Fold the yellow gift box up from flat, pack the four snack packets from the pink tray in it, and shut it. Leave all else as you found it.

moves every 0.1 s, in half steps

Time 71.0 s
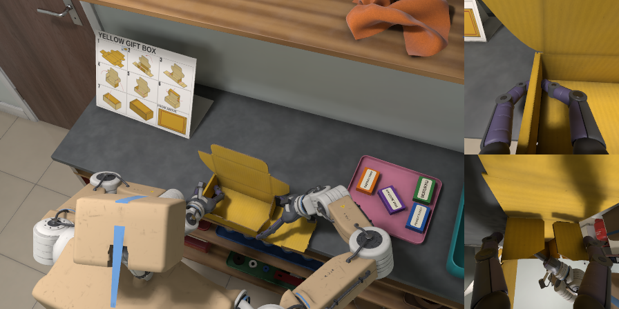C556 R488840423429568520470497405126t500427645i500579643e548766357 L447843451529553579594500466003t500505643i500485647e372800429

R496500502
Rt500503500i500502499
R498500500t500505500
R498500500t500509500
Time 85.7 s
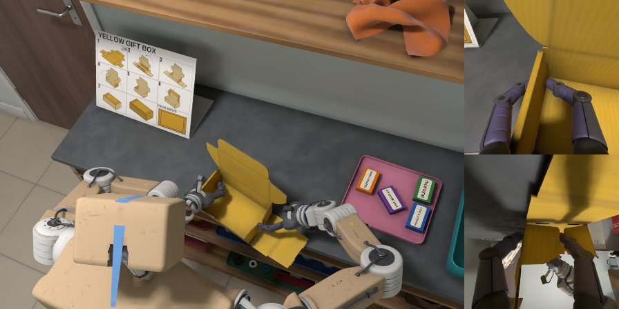C556 R488841422427560534457500410057t500460648i500533651e553772348 L447840453535556575590499457015t500515645i500483646e368798431

Rt500482498i500525495 Li500501500
Rt500480498i500527496
Rt500486499i500521497 Lt500499500
Rt500496500i500513498 L498498498498500502500
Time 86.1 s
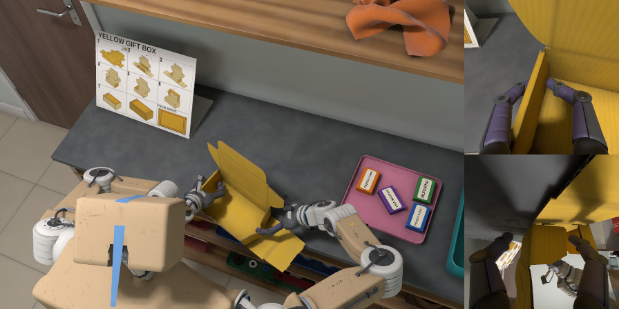C556 R488841422427560534457500410094t500443646i500554647e553772348 L447840453536556575590499457016t500515646i500483647e368798431

R496498498 L498498498496500504500
hold
L498498498500500500500
R498498498502502500500i500501500 Lt500500499
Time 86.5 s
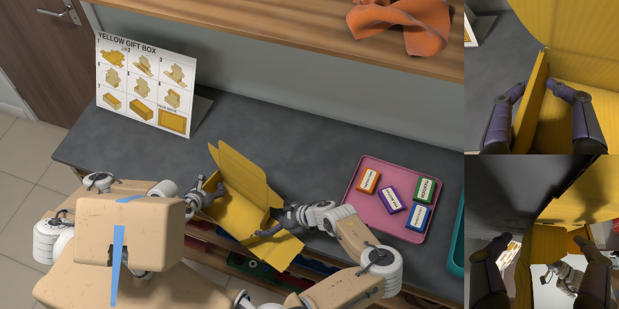C556 R488841422427560534457500410105t500442646i500563646e553772348 L447841453535558573590500457015t500515646i500483647e367800430

Ri500499500
R498496498500500500500i500498501
R498496500i500496501
R500498500t500494500i500503501 Lt500496499i500503499
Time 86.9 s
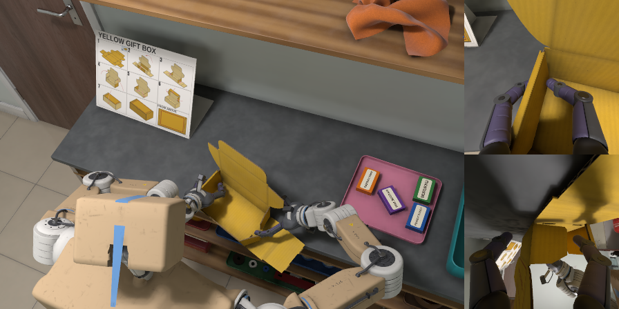C556 R488841422427559534457500410103t500442646i500562646e553772348 L447841453535558573590500457016t500516645i500483647e367800430

R510498498t500485500i500515499 Lt500492498i500507498
R522496496t500473492i500527491 Li500508497
R530494490t500475490i500525489 Lt500493498
R532492480t500483491i500516491 Li500507497
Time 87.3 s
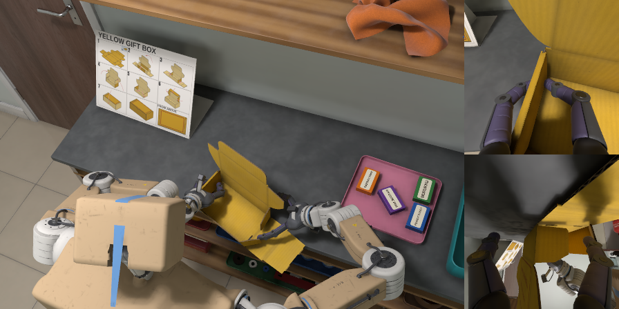C556 R491841422427559535457500410126t500422643i500579643e554771346 L447841453535558573590500457009t500512644i500486646e367800430

R526492468500504500500t500492495 Lt500495498i500507498
R514492462500510500500t500495497
R496494460500516500500t500499499
R480498464500522498500 Lt500495498
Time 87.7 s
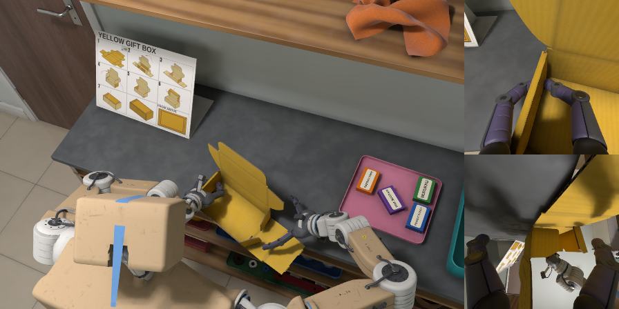C556 R496840415429560538452500412126t500408635i500590636e558771337 L447841453535558573590500457007t500511644i500487645e367800430

R472498468500526498500
R472498470500524500500
R480496480500516500500
hold
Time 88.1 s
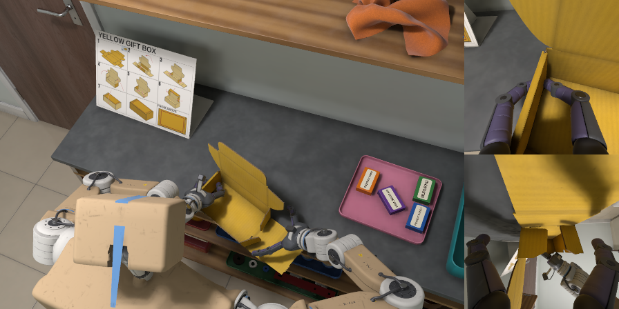C556 R491840409438560550438500422126t500409635i500590636e560773330 L447841453535558573590500457006t500510644i500487645e367800430

Lt500495498
hold
R496498498
R476504500508504498500
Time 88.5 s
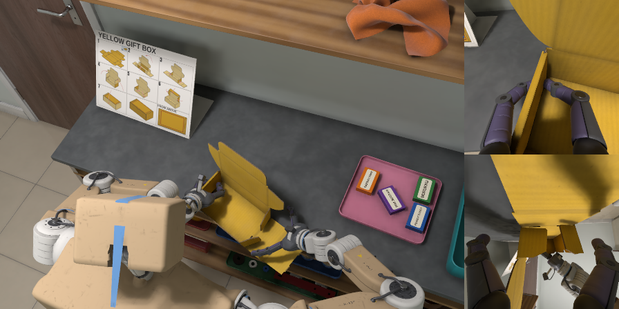C556 R491840409438560550437500422126t500409635i500590636e560773330 L447841453535558573590500457006t500510644i500487645e367800430

R454510502514510494500
R446510506516512492500
R450506512512508494500
R456504520e482518538
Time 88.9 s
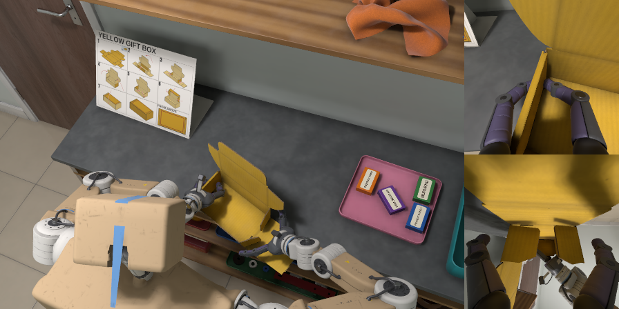C556 R482842411444558559433510427126t500409636i500590636e558779333 L447841453535558573590500457006t500510644i500487645e367800430

R466500526e484508542
R484498524
R502498518498496500500 L498498498498500500500
R514496516498490500500 L498498498t500494498i500505499
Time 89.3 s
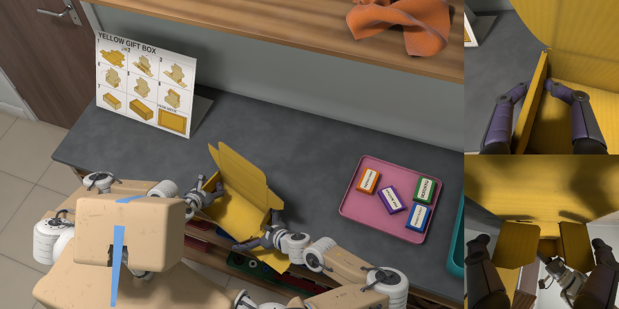C556 R478843416443558559433510426126t500409636i500590636e555780339 L447841453535559573590500457006t500510644i500487645e367801429

R518496518496488502500 L498500498496500502500
R520496520496486502500 L500500500496500502500
R520496520494484502500 L500500498496500502500i500507498
R518496520494484500500 L498498498496500502500
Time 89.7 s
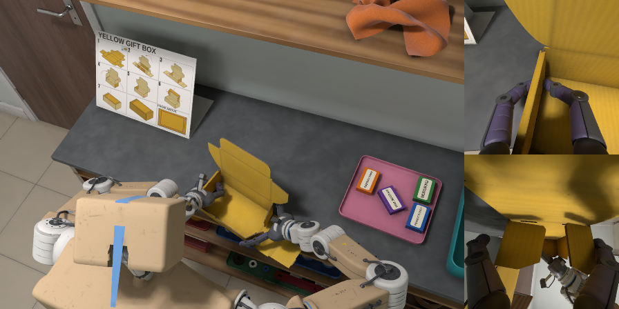C556 R482842419438558552440508420126t500409636i500591636e555777342 L448842453534561572590500457006t500509644i500486646e367804427

R518496520494484500500 L498500498496500502500
R518496522494484502500 L498500498496500502500
R518496522494484502500 L498498498496500502500
R512498518496486500500 L498500498496500502500
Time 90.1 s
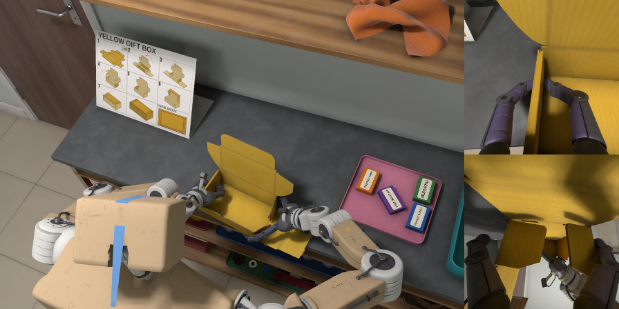C556 R486842424431559542450503414126t500409636i500591636e553774348 L447842453533564570590500457005t500509644i500487646e366808424

R510496516496488500500 L498498500496500500500
R506496510 L498498500t500494497
R504496506498496500500
R500498500500498500500 Le508494502
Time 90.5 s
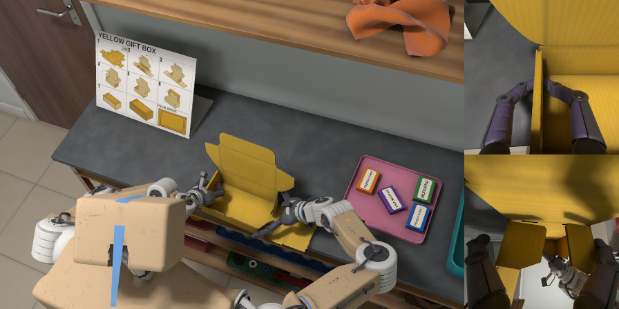C556 R488842427428560535456500410126t500409636i500591636e551773352 L447843453532566568590500457005t500509644i500487646e366809422

R494498494500498502500
R492498492
R494498492502500502500
hold
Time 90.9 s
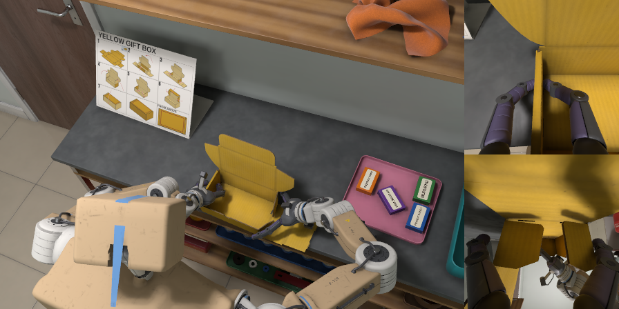C556 R487842426427559535457500410126t500409636i500591636e551774351 L447843453532566568590500457005t500509644i500487646e367809423

hold
hold
R500496496500502500500t500505504i500495504
R500494492500504500500t500513508i500487508 Lt500495498
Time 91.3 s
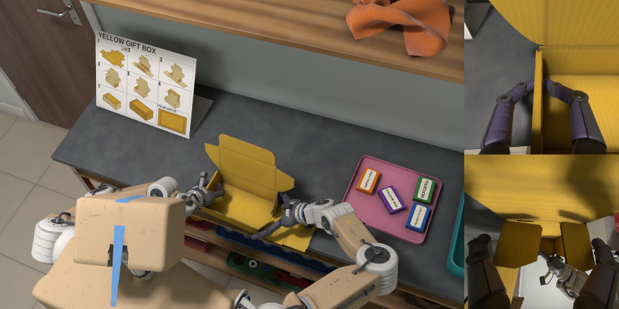C556 R487842425427559535457500410126t500410636i500590636e551774351 L447843453532566568590500457005t500509644i500487646e367809423

R500492492500504500500t500513508i500487508 Lt500496499i500505499
R500492492500504500500t500506504i500493504 Lt500497499i500504499
R500492494t500500499i500497501
R498494494500502500500t500502500i500493502 Lt500498499
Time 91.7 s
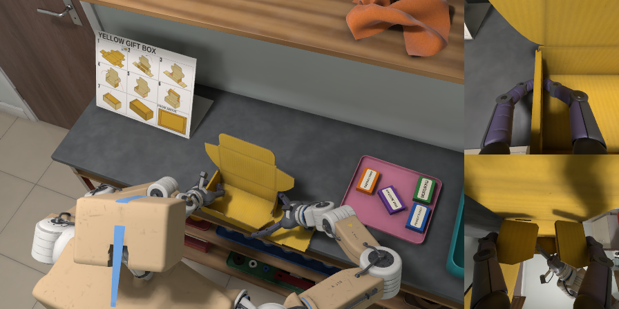C556 R488841424428558537454500411126t500420642i500579643e553773348 L447843453532566568590500457006t500509645i500486646e367809423

R498494496t500506502i500489504 L498498498498502502500
R500496496500502500500i500491504 Li500504499
Rt500511506i500487506 L498498498498504500500
Rt500508505i500491505 L498498498500504500500
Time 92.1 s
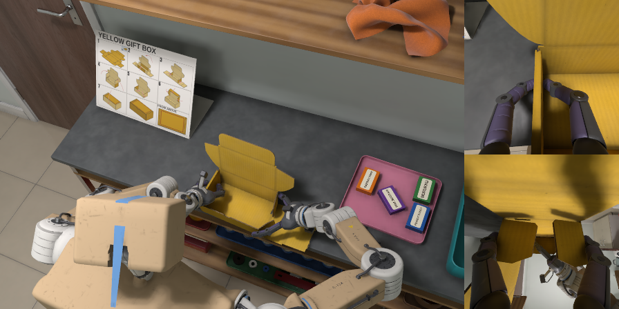C556 R488841423428558538453500412126t500423644i500575645e553773347 L447843453533567567590500456006t500509645i500486647e367810422

Rt500506504i500493504 L498500498500504500500
Rt500504502i500495503 L498502498498504500500
Rt500503501i500496502 L498504500498504500500i500506498
Rt500502501i500496502 L498506500t500497499i500507498
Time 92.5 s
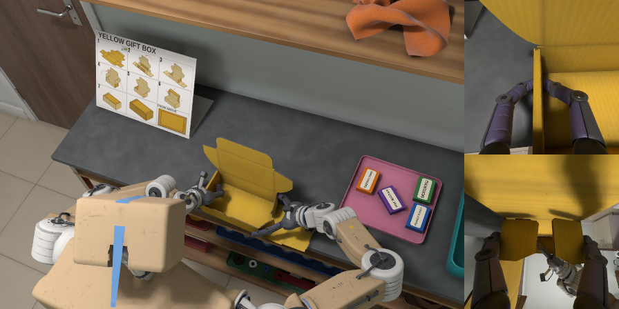C556 R488841423429558538453501412126t500425646i500576646e553773347 L447844453535567565588500453006t500508644i500486647e366808423

Ri500497501 L498506500i500509497
L498508498t500496498i500509497
Rt500502501 L498508498t500495498i500510496
L498508498
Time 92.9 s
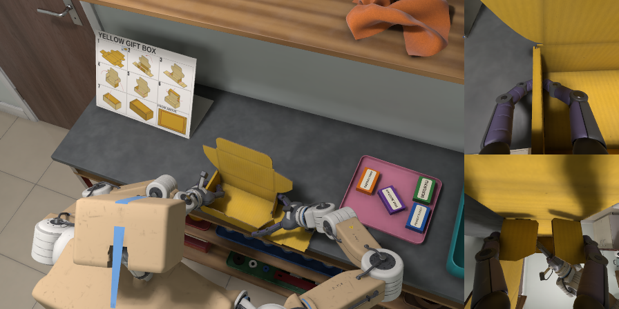C556 R488841423428558538453501412126t500423645i500575646e553773347 L447845453534568565588500453005t500508644i500486646e366807424

Ri500498501
Lt500497499i500512496
hold
hold
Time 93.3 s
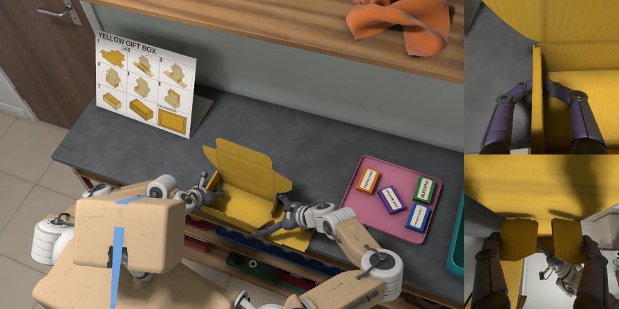C556 R488841423428558538453500412126t500423645i500575646e553773347 L447845453534569564589500454005t500508644i500487646e366808423

R494498500t500506502i500491503
R494498502t500514504i500480506
R492498502t500522506i500468507
Rt500522506i500467506
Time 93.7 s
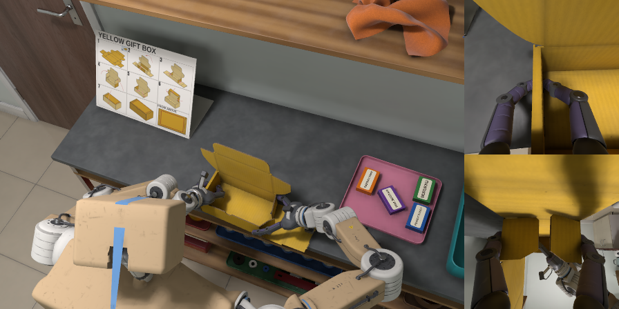C556 R488841423428558538453500412121t500430647i500568648e553774348 L447845453533569564589500454005t500508644i500487646e366809423

R490498502t500520504i500468504
R490498504
hold
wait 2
Rt500518504i500471505 L500494496t500492497i500517493
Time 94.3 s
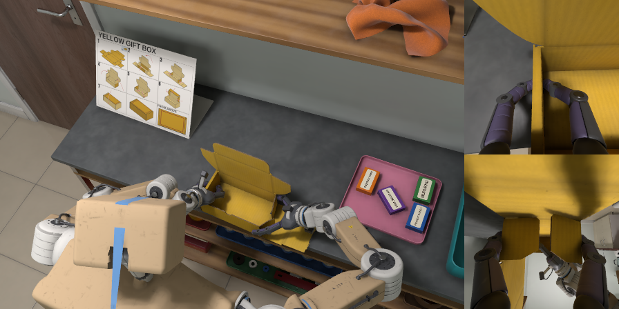C556 R488841423429558538453500412120t500431647i500568648e553774348 L447845453533569564589500454005t500509644i500487646e366809423

Rt500517504i500472505 L500490496t500489495i500521490
R490498500500496500500t500516504i500474505 L498488490506500496500i500521490
R490498498500494500500t500515503 L494490484506496498500t500489494i500523489
R490498494500492500500i500475504 L494490480504494498500t500489495
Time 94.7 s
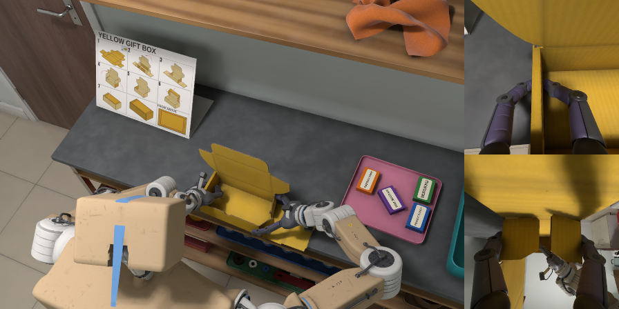C556 R487841424428558537455500411121t500431647i500568648e553773348 L446845452532569565590501456004t500507644i500487646e366811421

R492498494500492500500t500515503 L494490478504494498500
R492498496500492500500 L494492478504494496500i500523489
R494498496500492500500 L494492480502494498500
L496492486502496498500
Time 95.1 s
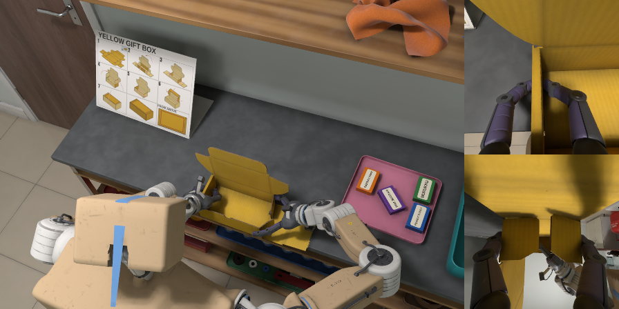C556 R487841423426558534459501409120t500431647i500568648e552773349 L444845449530568567591500459004t500507645i500487647e367814417

R494498498498498500500t500514504i500477505 L500494492
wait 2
Rt500511503i500482504 Lt500492496i500518492
R496498500t500504501i500494502 Lt500497499i500506498
R498496498t500499500i500501500 Lt500501500i500499500
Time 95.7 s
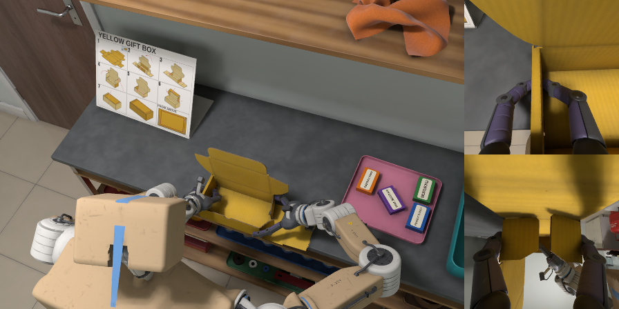C556 R487841422426558533460501408122t500430647i500569648e552773349 L444845449529568567592500460005t500507645i500486647e367815416

R500496498t500497500i500503500 L502490498502500496500t500503500i500497500
R514492492498500498500t500495499i500505498 L500470502506500484500t500505500i500496500
R530490486498500496500t500492497i500508496 L494450506510498472500t500518501i500488499
R540486480498500494500i500507496 L490440506508498464500t500515501i500490499
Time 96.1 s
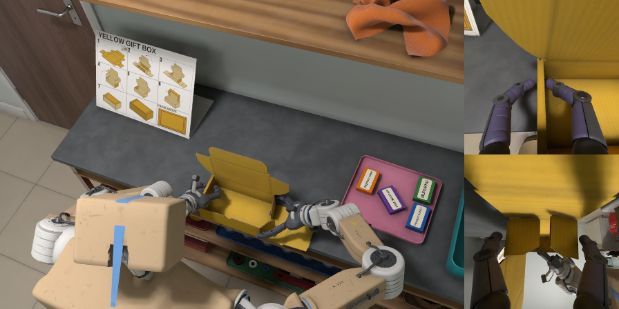C556 R491839421427560532460501408126t500423645i500575646e554771347 L444838450538560570591489460024t500518646i500478647e364810422

R536486480496500496500t500496498i500505498 L490438504504498462500i500494500
R524490486498502498500 L490432498498498460500i500499500e466422554
R508496494 L490434492492498462500t500501500e466444534
L492454492492498476500e474470516
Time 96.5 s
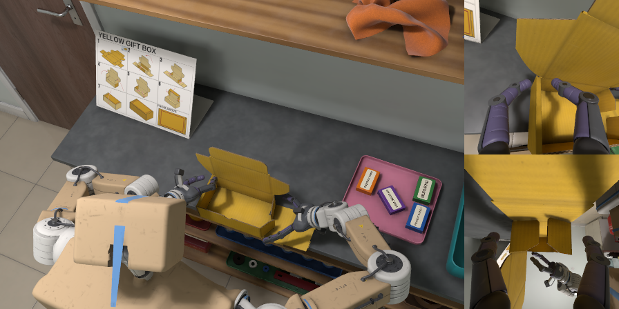C556 R496838418428561532459500409126t500421644i500579644e556769344 L443825449552549570585464462034t500525646i500475647e356796433

Le490490506
L498494498500500498500e502494504
hold
hold
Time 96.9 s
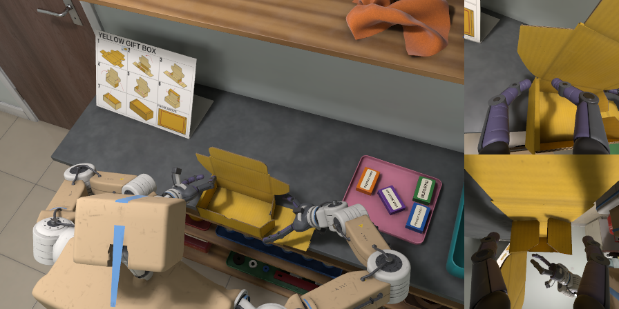C556 R496838418428561532459500409126t500421644i500579644e556769344 L443824449552549570585462463034t500525646i500475647e355794433

hold
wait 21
R500498498498500498500t500504501i500496502 L518498496494504498500
R502498498496502498500t500517502i500486502 L536502494488508498500
R502498498496504498500t500517502 L542502492484510498500
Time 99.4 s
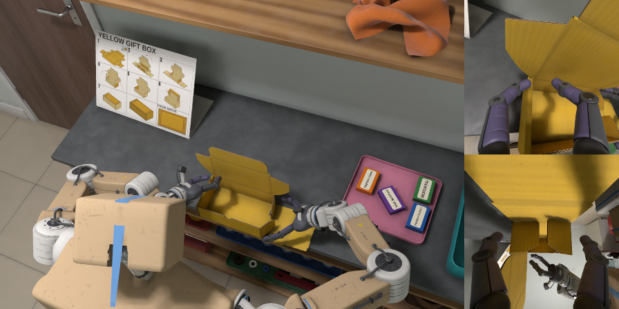C556 R496838418429562532459499409126t500426645i500575646e556768345 L447825449555551566584460462034t500525646i500475647e357795433

R502496496496504498500t500513501i500489501 L542502488484510496500
R500496496494504498500t500507500i500488500 L540500484482510496500e530524486
R500496496494504498500i500488500 L536498486482510498500e538528480
R500498496494504498500t500504500i500488500 L532502484480508500500e540522484
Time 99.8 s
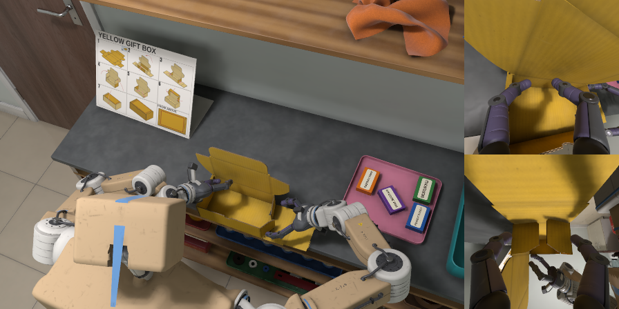C556 R497838418431565531455496411098t500441646i500556647e556768344 L457826446560559553580453462034t500525646i500475647e363801429

R502498496496504498500t500504500i500488500 L532500482482506500500e542504496
R502498498496504498500t500506500i500488500 L530500480480506500500e538488506
R502498496494504498500t500507500i500488500 L526506480480506502500e532478514
R500496496494502498500t500508500i500488500 L516528488488506510500
